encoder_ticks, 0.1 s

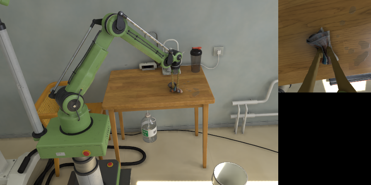R joints 55 45 134 1 90 -55, 491 -643 774, -1 1 -100, 0 -100 -1, 10. Torso joints 173. Camera -1127 -501 1757, 85 7 -53, 3 -100 -9
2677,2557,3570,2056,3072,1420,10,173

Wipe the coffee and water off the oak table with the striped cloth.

2677,2593,3535,2055,3068,1421,5,173
